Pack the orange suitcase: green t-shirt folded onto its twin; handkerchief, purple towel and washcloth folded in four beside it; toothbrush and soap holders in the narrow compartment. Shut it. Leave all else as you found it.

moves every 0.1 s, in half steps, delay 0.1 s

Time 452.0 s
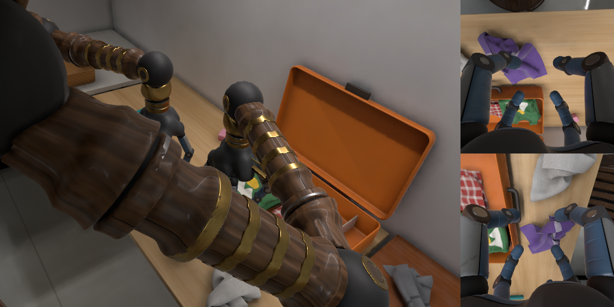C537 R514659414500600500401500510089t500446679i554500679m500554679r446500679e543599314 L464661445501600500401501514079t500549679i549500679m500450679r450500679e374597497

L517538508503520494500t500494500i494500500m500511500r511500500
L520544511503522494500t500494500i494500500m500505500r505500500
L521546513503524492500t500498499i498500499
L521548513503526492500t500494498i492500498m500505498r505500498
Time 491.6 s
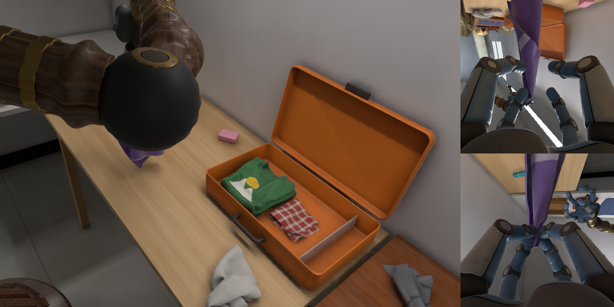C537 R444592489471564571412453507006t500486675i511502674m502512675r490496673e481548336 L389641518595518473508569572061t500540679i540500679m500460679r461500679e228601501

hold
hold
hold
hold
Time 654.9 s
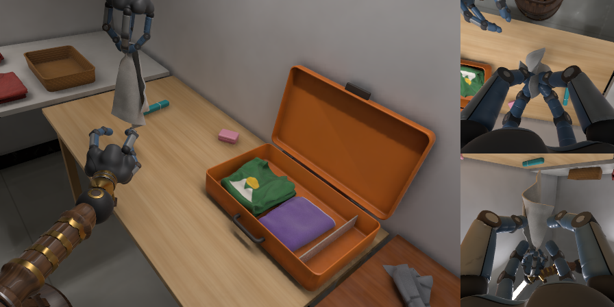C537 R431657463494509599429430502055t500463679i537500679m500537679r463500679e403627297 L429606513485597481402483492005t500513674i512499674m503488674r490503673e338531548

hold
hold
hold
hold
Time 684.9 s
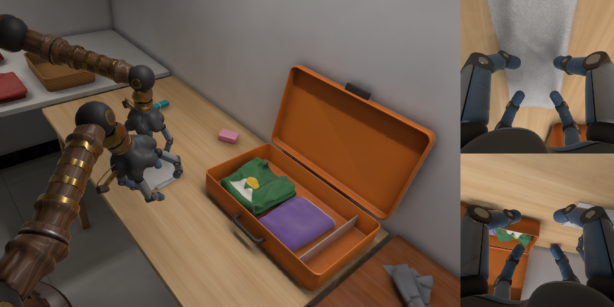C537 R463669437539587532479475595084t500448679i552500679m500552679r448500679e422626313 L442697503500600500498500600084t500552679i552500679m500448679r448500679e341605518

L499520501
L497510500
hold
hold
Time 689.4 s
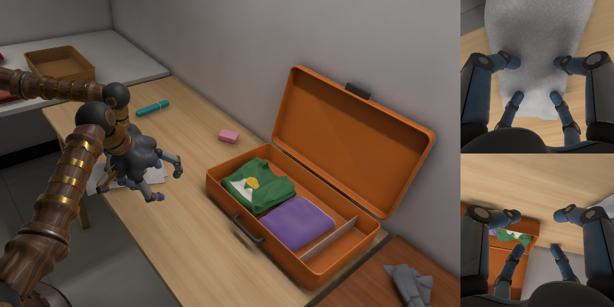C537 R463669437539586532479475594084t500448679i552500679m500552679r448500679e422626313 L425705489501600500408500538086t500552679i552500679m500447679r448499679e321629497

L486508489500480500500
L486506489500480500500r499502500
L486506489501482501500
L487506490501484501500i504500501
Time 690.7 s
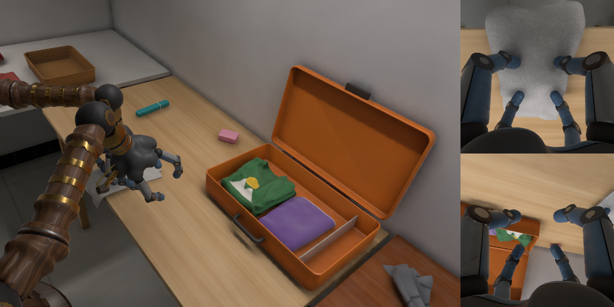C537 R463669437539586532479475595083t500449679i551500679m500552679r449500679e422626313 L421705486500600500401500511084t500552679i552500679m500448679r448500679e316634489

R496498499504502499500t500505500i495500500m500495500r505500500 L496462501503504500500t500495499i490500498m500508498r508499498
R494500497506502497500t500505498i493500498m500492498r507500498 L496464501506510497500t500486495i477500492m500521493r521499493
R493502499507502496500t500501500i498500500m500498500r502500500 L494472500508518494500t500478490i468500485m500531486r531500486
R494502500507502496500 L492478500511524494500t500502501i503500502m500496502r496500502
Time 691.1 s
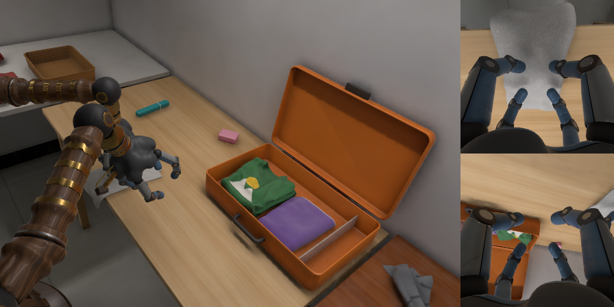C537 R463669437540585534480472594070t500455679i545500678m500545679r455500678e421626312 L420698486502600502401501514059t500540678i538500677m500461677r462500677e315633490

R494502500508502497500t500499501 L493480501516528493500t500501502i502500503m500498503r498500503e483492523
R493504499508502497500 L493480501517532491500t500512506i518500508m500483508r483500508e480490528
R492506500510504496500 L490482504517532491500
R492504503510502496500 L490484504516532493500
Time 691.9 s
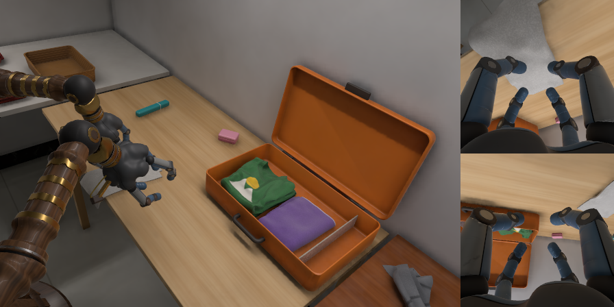C537 R461671438547577543482461590070t500455679i545500679m500544679r455500679e417626305 L418690488520596521419504558059t500539679i539500678m500461679r461500679e304630500

R490508504510502496500e508492489 L489494503514532491500
R489508503510502496500e507492490 L490494504516532490500
R489506503508502497500e507492493 L490496504516532490500
R489508503508502497500e508492494 L492498503517532491500
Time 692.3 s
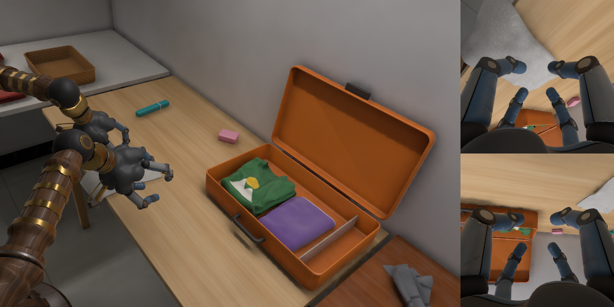C537 R459673439550573547482455588070t500455679i545500679m500544679r455500679e419623302 L417689489532591527436500577059t500539679i539500678m500461679r461500679e298624509

R489510506508498494500e513490493 L492498503518532493500
R489510506508496494500e516488493 L492500503520530491500
R487510507507496496500e516488496 L492500500520528491500
R483512509507494496500e511492500 L493500499520528491500
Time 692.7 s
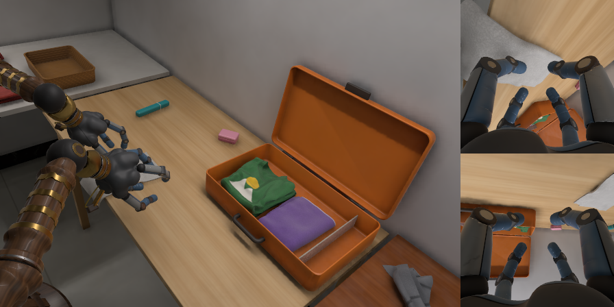C537 R457675441552568552481450584070t500455679i545500679m500545679r455500679e421621300 L416689490545584530457491590059t500539679i539500678m500461679r461500679e293617518

R482514510507494496500e501498499 L492500500523528491500
R483514511507496496500 L490502501523528491500
R482514513507496496500 L492502500521528490500
R479516513507494496500 L492502500521528490500
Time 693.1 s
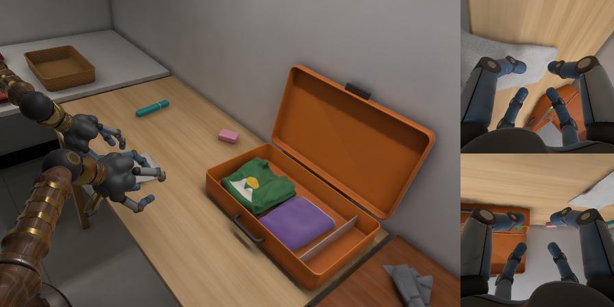C537 R454678444552563557476447581070t500455679i545500679m500545679r455500679e421621300 L415689490557575533476477594059t500539679i539500678m500461679r461500679e291611524

R477516514507494496500e504502507 L493500501523528491500
R479516516508496494500e516498513 L494502500523528491500
R479520516508496494500e507502513 L493504499523528491500
R477520517507494496500e490510510 L492502500523528491500
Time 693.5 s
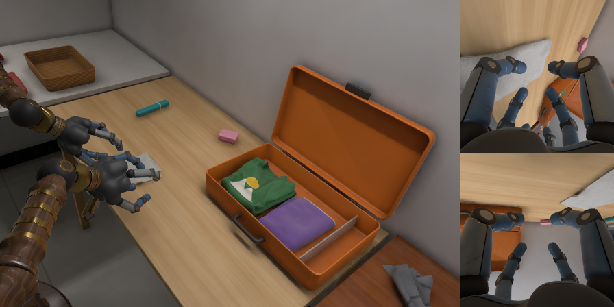C537 R449682447552558563471443577070t500455679i545500679m500545679r455500679e421622301 L414689490569565531495462592059t500539679i539500678m500461679r461500679e290605529

R477518517507494496500 L493502499521528490500
R477516517507496496500 L494502500518526490500
R482516513506498497500e493510513 L494502500516522493500
R483512511504496499500e507504513 L494502500514518494500
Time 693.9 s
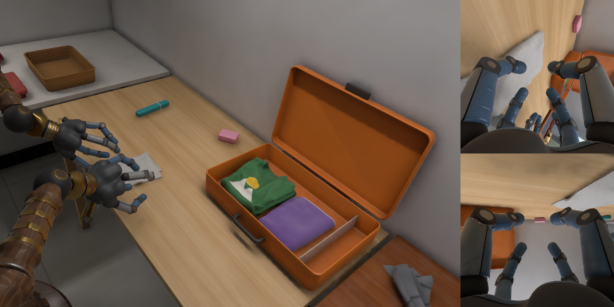C537 R445686452552553567466440573070t500455679i545500679m500545679r455500679e418624303 L413689490579555525510447584059t500539679i539500678m500461679r461500679e289601533

R487510510e513500513 L496502499510514496500
R490506507503498497500e513498513 L497502497508510497500
Re507498507
hold
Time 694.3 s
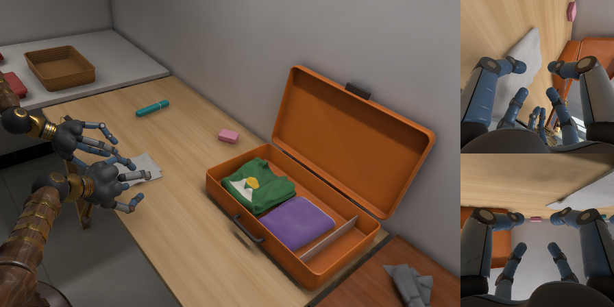C537 R442688454551550570464439570070t500455679i545500679m500545679r455500679e419625306 L413690490584551521518439577059t500539679i539500678m500461679r461500679e289599534

R499500499
R499500499
hold
hold
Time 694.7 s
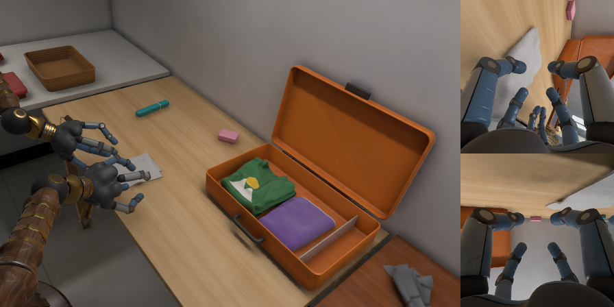C537 R442689454551550570463439570070t500455679i545500679m500545679r455500679e420625306 L413690490584551521518439577059t500539679i539500678m500461679r461500679e289599534

R500498497 L500498500
hold
R500500497
hold
hold
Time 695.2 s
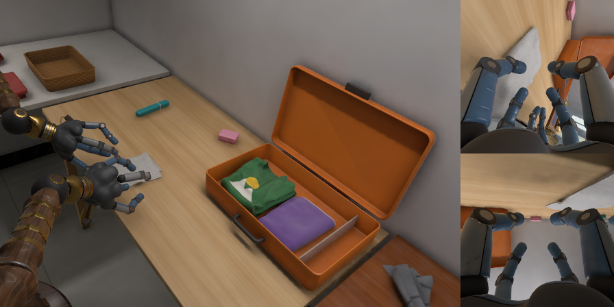C537 R442689454551550570463439570070t500455679i545500679m500545679r455500679e420624306 L413690490584551521518439577059t500539679i539500678m500461679r461500679e289599534

hold
B496502500
B486506501
B472512502
B460518503
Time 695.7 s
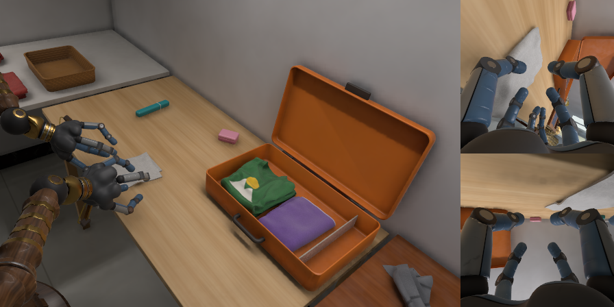C537 R440689454551550570464439570070t500455679i545500679m500545679r455500679e417624305 L411690489583551521518439577059t500539679i539500678m500461679r461500679e286599533

B453522504
B452522504
B456520503
B465516502
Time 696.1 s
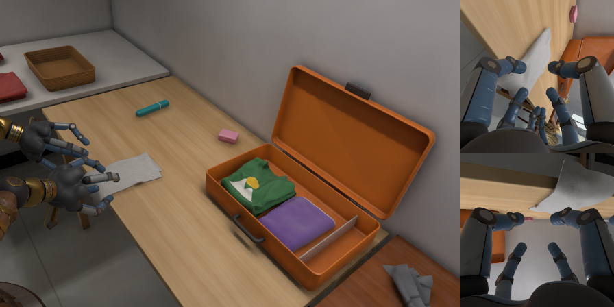C537 R417688449550549571462439570070t500455679i545500679m500545679r455500679e397624301 L387689485584550522517439577059t500539679i539500678m500461679r461500679e263599528

B478510502
B491503501
hold
hold
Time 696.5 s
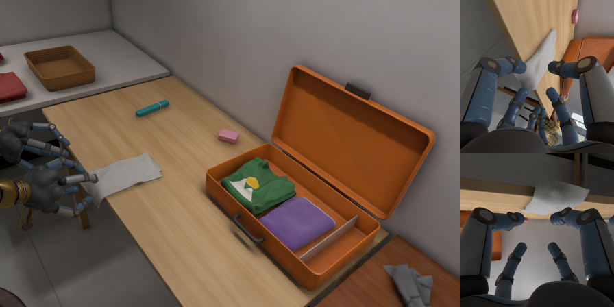C537 R405688447550550571462439570070t500455679i545500679m500545679r455500679e386625299 L375689483584550522516439577059t500539679i539500678m500461679r461500679e251599525

hold
hold
hold
hold
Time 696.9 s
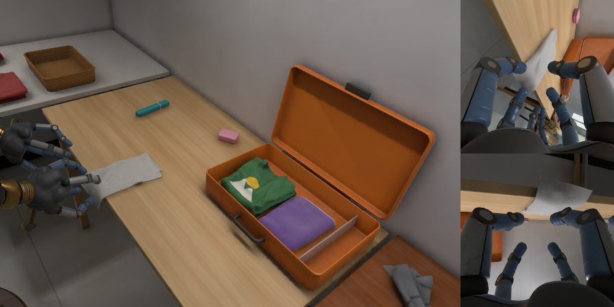C537 R406689447550550571462439570070t500455679i545500679m500545679r455500679e386624299 L377690483583551522517439577059t500539679i539500678m500461679r461500679e252599525

hold
hold
hold
R501504496t500497500i504500500m500504500r497500500 L501502496t500503500i504500500m500497500r496500500
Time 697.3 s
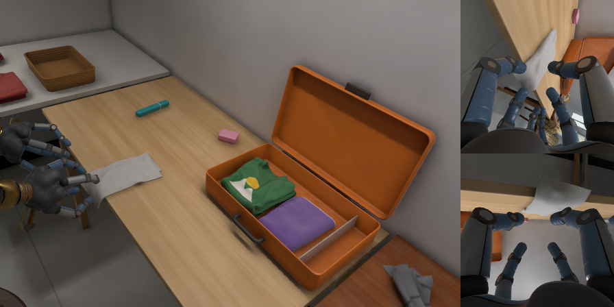C537 R406689447550550571462439570070t500455679i545500679m500545679r455500679e386624299 L376690483583551522516439577059t500539679i539500678m500461679r461500679e251599525

R504508493501502499500t500491500i509500500m500509500r491500500 L503506494501498499500t500509500i509500500m500491500r491500500
R506512492503504497500t500486500i514500500m500514500r486500500 L507512493501494496500t500514500i514500500m500486500r486500500
R508516492503504497500t500483500i517500500m500517500r483500500 L510516490501494496500
R511524489503506497500 L511520492501494496500
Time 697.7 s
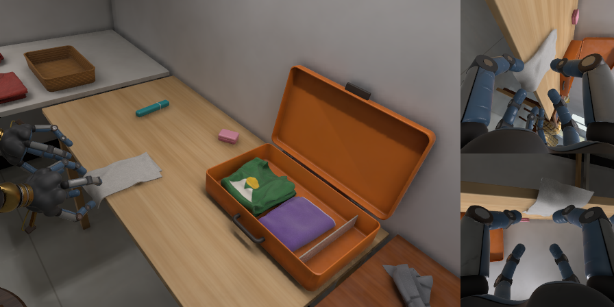C537 R407691446552549571463439570086t500447679i552500679m500552679r448500679e385625298 L377691482584549524514438578076t500548679i547500678m500453679r453500679e252602523

R513528487504508499500t500494500e492506506 L513522490501492496500
R513530487504508499500e514500514 L513526490501492496500
R514532489504508496500e527496521 L513528490503490494500
R513532490504508496500e530496527 L514528491503490494500
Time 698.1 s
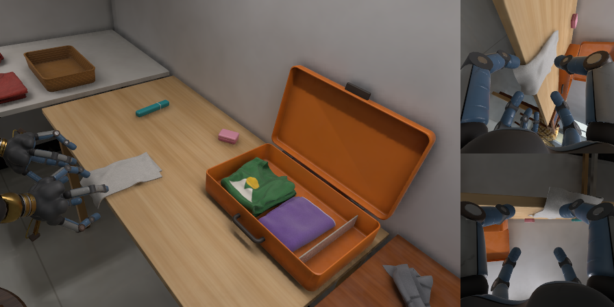C537 R410697444556546569465437570109t500435679i564500679m500564679r436500679e384626299 L380697480584547529508437578088t500554679i554500679m500446679r446500679e254609516

R510532490504508496500e530496530 L513528493503492494500
R508532492504508496500e527498532 L508528494503492494500
R507532496503508497500e520500534 L507528496503490494500
R507536499501508499500e503508531 L506532500500490497500
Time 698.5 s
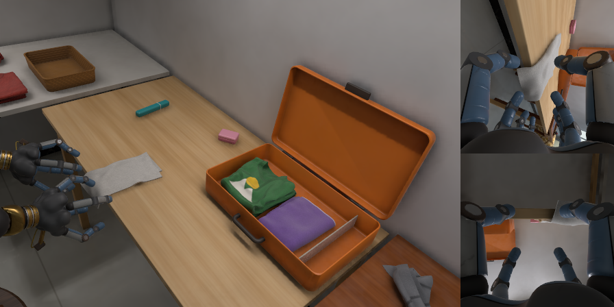C537 R413704442561541567467436569110t500435679i565500679m500565679r436500679e390625306 L383703479583542536500436576088t500554679i554500679m500446679r446500679e256618508

R507538501500508500500e484518527 L506534503500490500500
R508536506500508500500e477522525 L507532507500490500500
R508532511500506500500e477520525 L508530508500492500500
R514522514499506501500 L511520511500492500500
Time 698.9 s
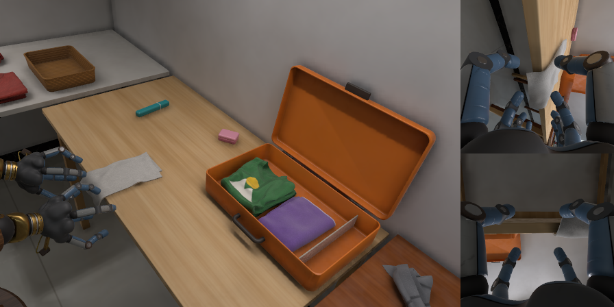C537 R415712443566540564471435570110t500435679i565500679m500565679r436500679e388628312 L385711480581541542493435576088t500554679i554500679m500446679r446500679e258624500

R518510516499506501500 L513508513500492500500
R518502516500504500500 L514502514500492500500
R521500516500504500500 L517500514500494500500
R521500516 L518498513500496500500
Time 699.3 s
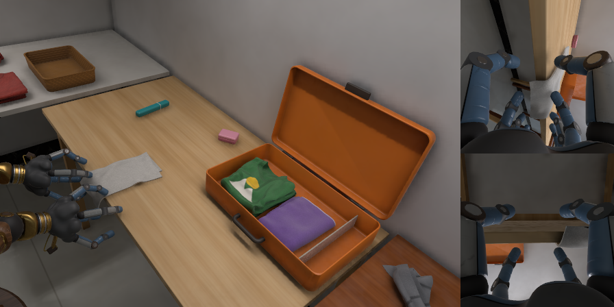C537 R419716446568541561474435572110t500435679i565500679m500565679r436500679e385631316 L388714484578541547488435575088t500554679i554500679m500446679r446500679e260627496

R518498516500502500500 L517498514500496500500
R516498513 L513498513
R511498508 L508498508500498500500
R504498504 L506498503
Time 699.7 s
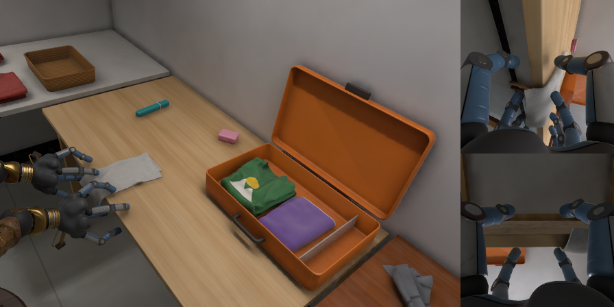C537 R424716450569541560476435572110t500435679i565500679m500565679r436500679e385632320 L392714487577541549486436575088t500554679i554500679m500446679r446500679e263627495

L501498499
hold
hold
L496494496500496500500t500497500i498500500m500503500r503500500
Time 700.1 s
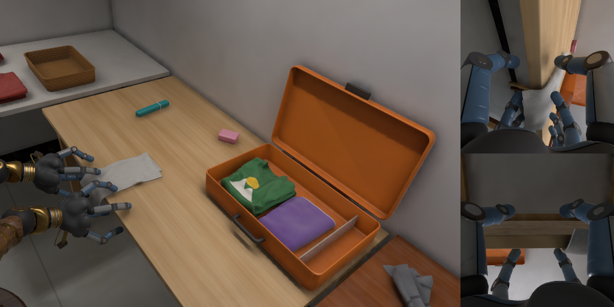C537 R425716450569541560475435572110t500435679i565500679m500565679r436500679e385632320 L393714487577541550486436575088t500554679i554500679m500446679r446500679e263628494

L494488492500492500500t500496499i496500499m500505499r505500499
L494488489500494500500t500489497i485500496m500516496r516500496
L493492490501496499500t500496500i497500500m500503500r503500500
L494494492501496499500t500498501i498500501m500502501r502500501
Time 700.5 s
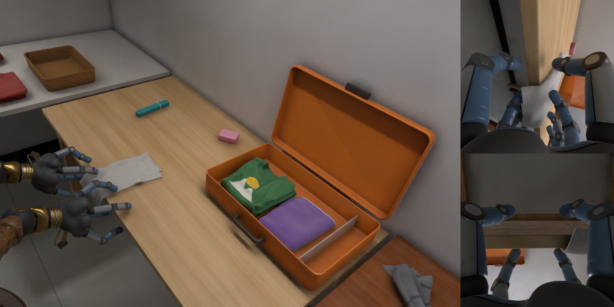C537 R425716450569541560475435572110t500435679i565500679m500565679r436500679e385632320 L392712486575541553483436575071t500546677i546500676m500455677r456500677e263629493

L496494490500496500500t500500501i500500501m500501501r501500501
L496494493500496500500t500491497i486500496m500514496r514500496
L496494493t500496501i498500501m500503501r503500501
L497494492t500498501i499500502m500501502r501500502
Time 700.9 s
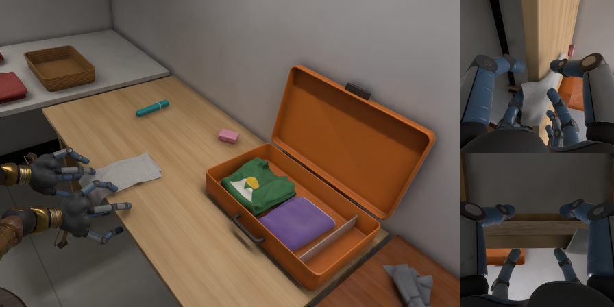C537 R425716450569541560475435572110t500435679i565500679m500565679r436500679e385632320 L391711484573541555481435574061t500542677i540500676m500461676r462500676e263630491

L499496493t500499502i501500503m500499503r499500503
L499496493t500496501i497500501
L499494493t500495499i493500498m500507498r507500498
Lt500488495i483500493m500518492r519500492
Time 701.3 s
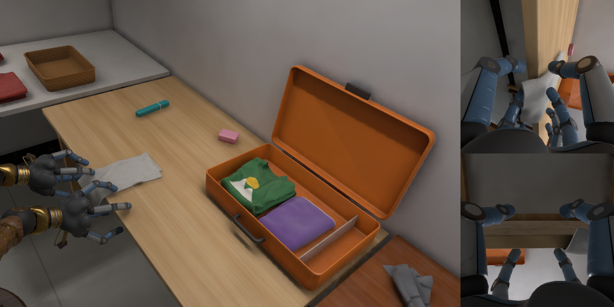C537 R425716450569541560475435572110t500435679i565500679m500565679r436500679e385632320 L391710483573541555481436574059t500539679i540500679m500461679r461500679e263630491

L499498496500502500500t500495500i496500500m500505500r505500500
L499498496i500500502
L497498494t500500503i503500504m500497504r497500504
L499498493500502500500t500498500i498500501
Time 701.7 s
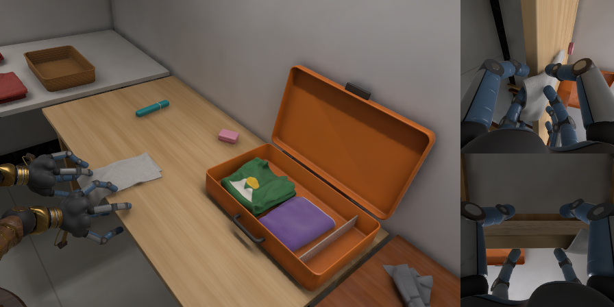C537 R425716450569541560475435572110t500435679i565500679m500565679r436500679e385632320 L391710482574541554481436574046t500533679i534500678m500468678r468500678e262630491

L500496494500504500500t500495498i494500498m500507498r507500498
L497498494500512500500t500497500i498500500m500502500r502500500
L494498494500522500500t500496500i496500500m500504500r504500500
L494498497500528500500t500497501
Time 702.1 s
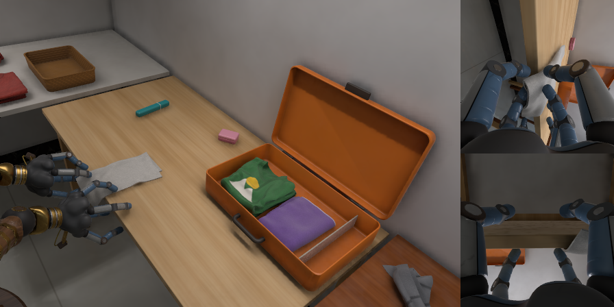C537 R425716450569541560476435572110t500435679i565500679m500565679r436500679e385632320 L391710480577541549487435575038t500529678i530500678m500471678r472500678e262628493

L496500496500532500500t500496500i496500500m500504500r504500500e494464551
R497498503 L497500497500532500500i496500500
R496498504 L494500497500532500500t500496498i495500498m500506497r506500497
R494498506 L496500499500532500500t500498500i499500500m500502500r502500500
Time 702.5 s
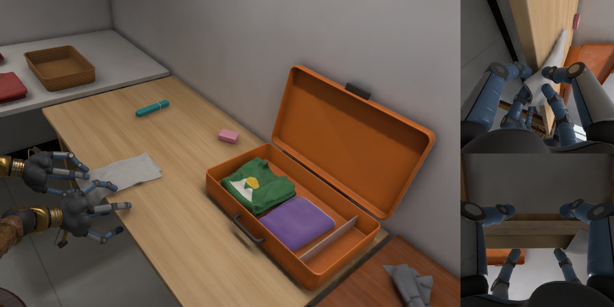C537 R425716451569541560475435572110t500435679i565500679m500565679r436500679e385632320 L391710479586541530504435576031t500525679i526500678m500475679r475500679e261621504

R492498508 L497502497500528500500t500496501i497500501m500504501r504500501
R489498511 L499500499499522499500
R489498511 L499500499499516499500t500496500i496500500m500504500r504500500
R489496511 L500502497500512500500t500497500i494500500m500504500r504500500
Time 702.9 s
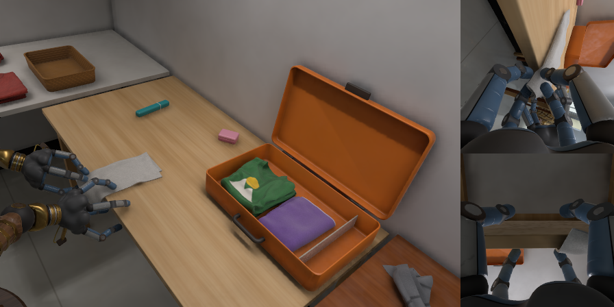C537 R423716453569541560476435572110t500435679i565500679m500565679r436500679e384633322 L390710478591540513518435574023t500521679i523500679m500478679r479500679e262614512

R489496511 Lt500493497i489500495m500511495r511500495
R489498511 L500500497t500485492i479500488m500522487r522500487
R489498511 Lt500477486i470500479m500532479r532500478
R490498510
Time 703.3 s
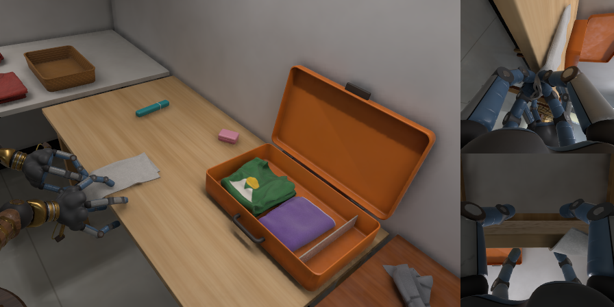C537 R421716456569541560475435572110t500435679i565500679m500565679r436500679e382634324 L391711478591540510521435573008t500514677i515498676m502487676r486503677e263612514

R492498508 L499500499499502501500m497526482
R493498507 Lt500483489i475503483
R496498504
hold
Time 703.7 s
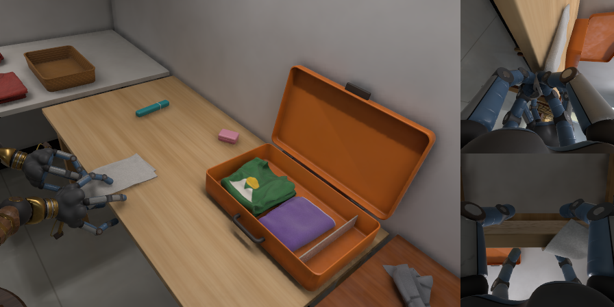C537 R419715458569541560476435572110t500435679i565500679m500565679r436500679e381635326 L391711478591541509522436574005t500513676i514497675m503488675r488504676e263612514

hold
R499498499
hold
Rt500501500i499500500m500499500r501500500
R494496506t500502500i497500500m500497500r503500500
R489494514t500501500i499500500m500499500r501500500
R486492514t500501500i499500500m500499500r501500500
